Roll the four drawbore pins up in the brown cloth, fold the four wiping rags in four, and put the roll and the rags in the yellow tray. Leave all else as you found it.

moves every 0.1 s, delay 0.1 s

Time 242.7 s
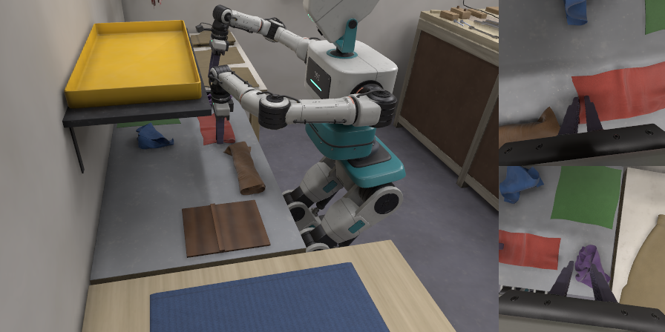C534 R460659647480598496479500598040e527620696 L473689569495600507479492597012e518624502

L500503503500500500494
L500503503500500500494
L499504502
L499503501500499500495
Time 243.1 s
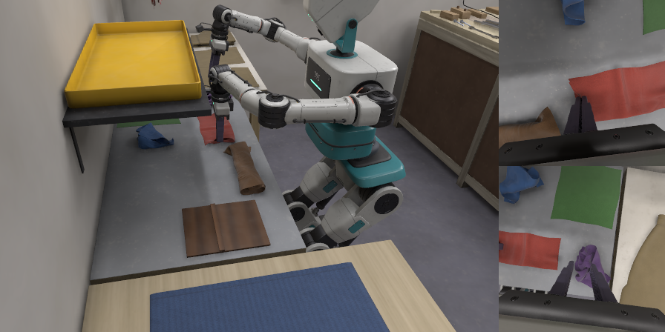C534 R460659647480598496479500598040e527620696 L473689570495600507479492597003e518624503

hold
L500503500500500500500
hold
hold
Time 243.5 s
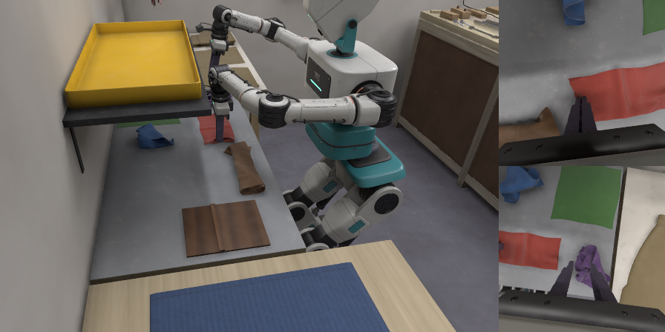C534 R460659647480598496479500598040e527620696 L473689571495600507479492597002e518624503

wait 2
L500500500e501497498
L499497499501500501500e501496495
L499492498502500502500e502495490
L498487497502500503500
L499486497502500503500
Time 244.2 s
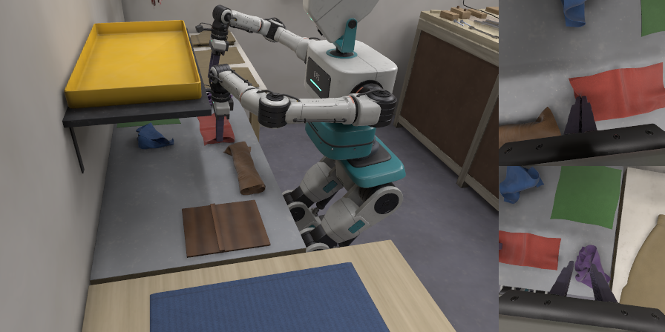C534 R460659647480598496479500598040e527620696 L473687570493599509479490597002e518623501

L499488497502499503500
L499490498
L499493498501500501500
hold
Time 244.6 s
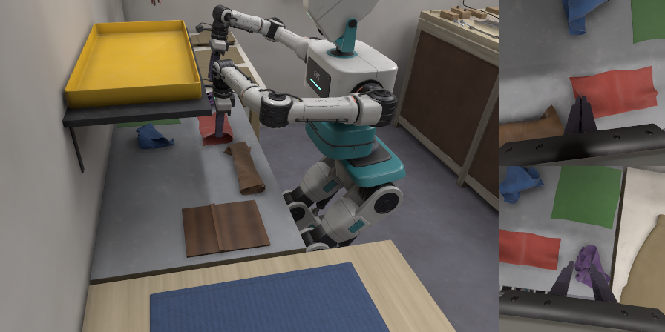C534 R460659647480598496479500598040e527620696 L472682569489599511479487597002e519621498

hold
L500500500
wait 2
L500504501
L501508503
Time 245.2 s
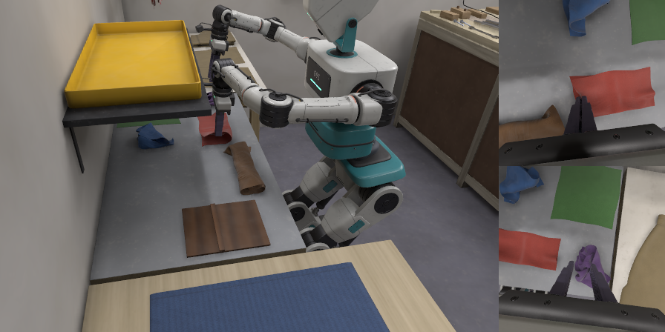C534 R460659647480598496479500598040e527620696 L472681569489599512479486597002e519621497

L501512504499500499500
L501513504
L501512503499500499500
L502509502498500499510
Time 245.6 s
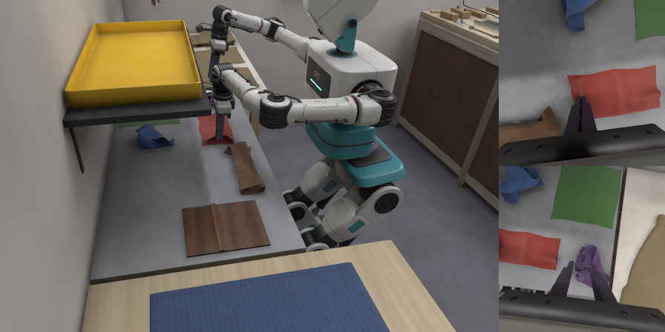C534 R460659647480598496479500598040e527620696 L473686570490599510479488597002e519623499

L501505501498500499506
L500502500499500499511
L500501498
L501500498499500500508
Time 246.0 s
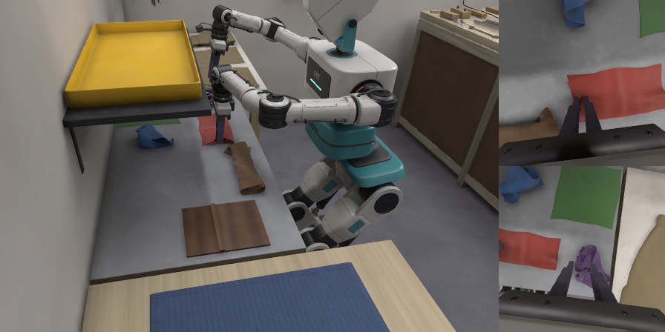C534 R460659647480598496479500598040e527620696 L473688570492599508479490597010e518624501

L501500497
L501499497499500500517
L501499496499500500500
L501499496499500500505
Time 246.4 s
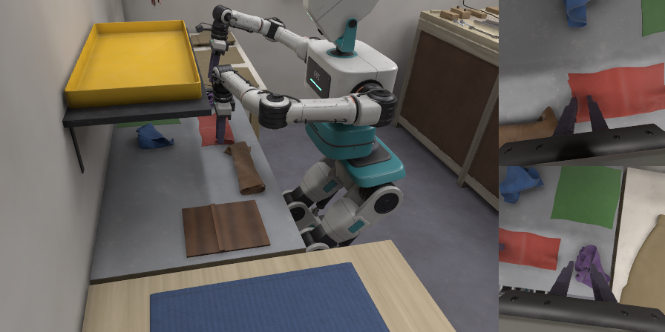C534 R460659647480598496479500598040e527620696 L473688569491599507479491597026e518624500

L500499495499500500500
R500501499500500500503 L501497496499501500500
R502501497 L503491497500502500500
R503502495501500499504 L504484497500502501500
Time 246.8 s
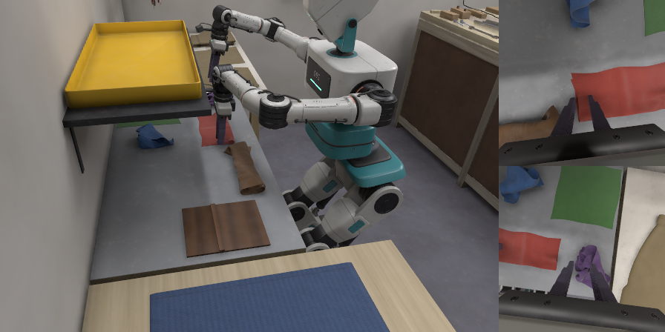C534 R460660647480598496479500598040e527620696 L474687567491599506480493598031e518623499

R504502492501500498500 L505480496500502501500e502487494
R504503491500500498507 L505478496500503501503e503485493
R505503490500500498500 L507480495500505501500
R505503489500500498504 L508484494500506500500
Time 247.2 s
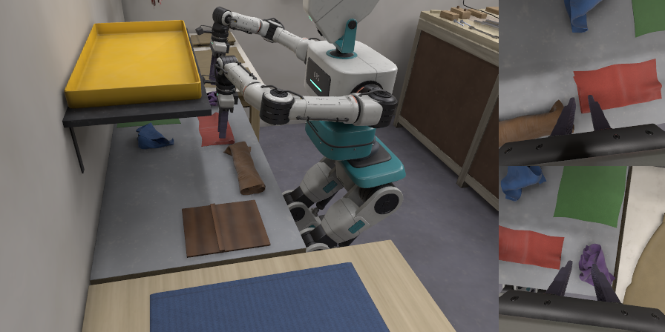C534 R462661644482598496479500598047e525621695 L476680566490599506483492598031e519618496

R505504489500500498500 L509487491500508499500
R505504488501500498503 L510488489500510500500
R506505487501500498500 L512488486500511500500
R506506486500500497504 L513488484499511499500
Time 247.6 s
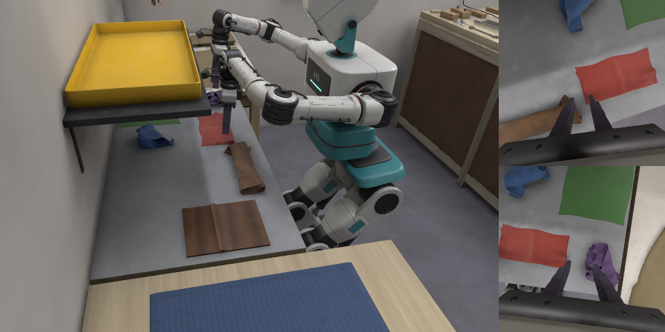C534 R464662638485599497479499598054e522620693 L480672561490599508497492600034e521615491

R506506485500500497500 L514488482499511499500
R506506484500500498503 L516489479500511499500
R507507482501500498500 L518489475500510499500
R508508481501500498504 L518489474499510500500
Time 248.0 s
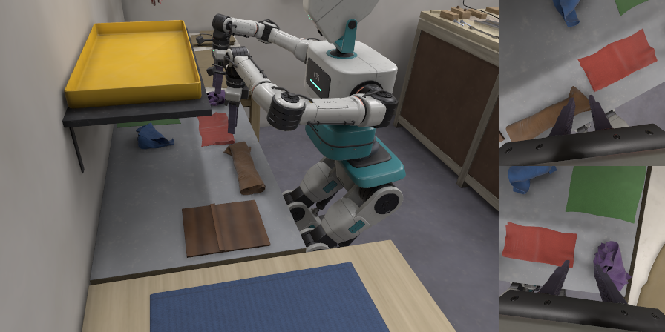C534 R467665633489599498479500598061e519620690 L486668554492599509512492599034e524614482

R508508481500500498500e492497492 L519490472499511499500e515494474
R508508480500500498503 L521490470499511499500e517496473
R508509478500500497500 L523491468499510499500e520500470
R509510478500500497504 L524492466499510499500
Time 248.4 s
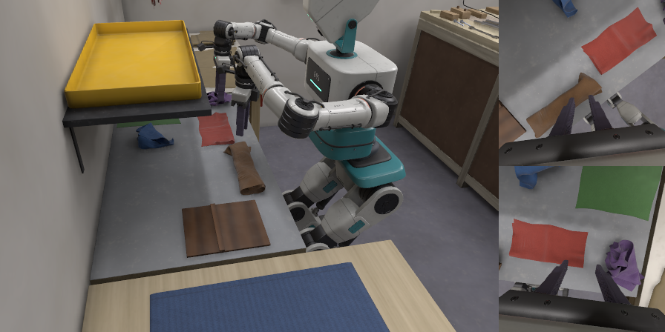C534 R471669623492600499479500598068e515620687 L496662540494599509530493595034e531613470

R509511477500500498500 L525492463499511499500
R509511476500500498503 L526493461499511499500
R509511474500500498500 L527494459499511499500
R510512473500500498504 L528495458499511499500
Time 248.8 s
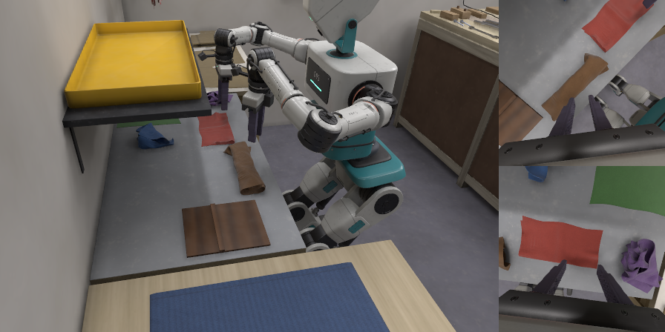C534 R474674613496600499479500598075e509620681 L507659524495599509545494589034e543614456

R511513473500500498500 L529496456500510499500
R510512473500500497500 L529496455499510499500
R508509478 L524497463499508499500e537504481
R506507485500499499500 L517499475499506499500e527501488
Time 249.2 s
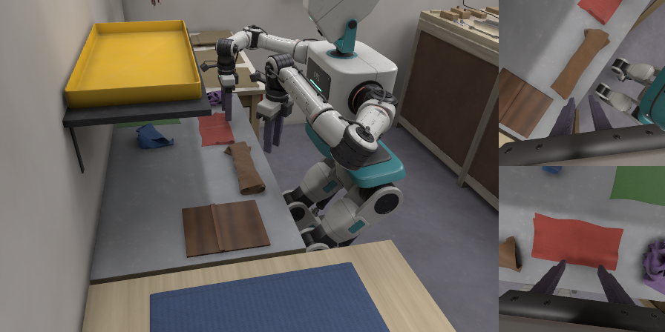C534 R478678602499600500479500598079e503622673 L518657507496600509557495582034e561617443

R503504493 L509500487
R501501497500500500500
R500500500 L500500500500500499500
hold
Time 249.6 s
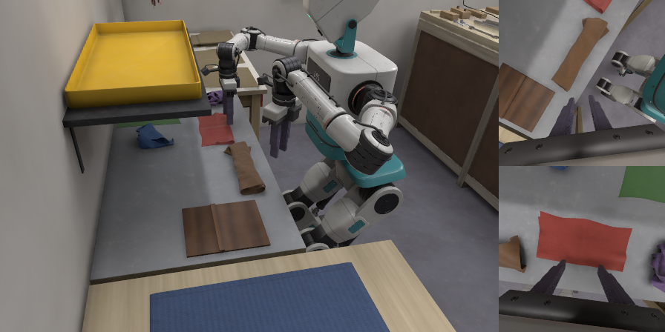C534 R480680598500600500479500598079e501622670 L523657500497600509561495579034e569618440

hold
hold
R499503500
R499507499
R499511498
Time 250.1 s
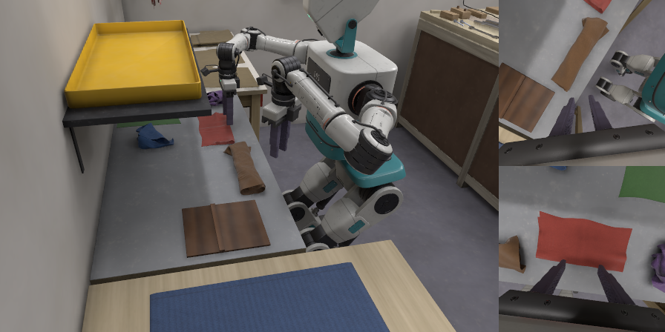C534 R480681598500600500479500598079e501623670 L523657500498600509561494579034e568618440

R499513498500500500497
R500514498
R500513498
R499511499
